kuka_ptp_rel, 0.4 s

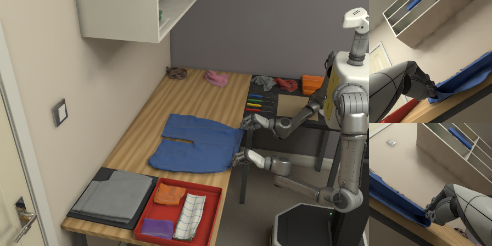R joints -1 37 -51 102 -82 -53 113, 519 -181 39, 80 0 -59, 59 -1 80, 0, tips 18 49 133, 27 55 136, 8 53 136, -11 51 131. L joints -9 24 -38 100 -93 -38 110, 521 154 40, 81 -1 -59, -59 1 -81, 0, tips 18 -46 135, 27 -56 136, 8 -54 135, -11 -51 132. Torso joints 756. Base. Camera 417 1663 1195, 20 -83 -53, -97 -24 0

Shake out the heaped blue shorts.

R: PTP_REL {A1 -0.38, A2 -0.21, A3 -0.93, A4 -2.78, A5 -4.08, A6 -1.13, A7 4.28}
L: PTP_REL {A1 0.08, A2 0.80, A3 -1.39, A4 -2.47, A5 -4.44, A6 -2.33, A7 5.68}
